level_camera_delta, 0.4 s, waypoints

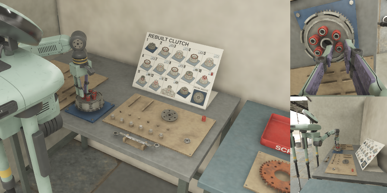R -264 754 1240, 0 100 0, -68 0 -74, 23. Base. Camera 856, 1 53 85, 100 -3 0

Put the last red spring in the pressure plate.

R642489481499515500505
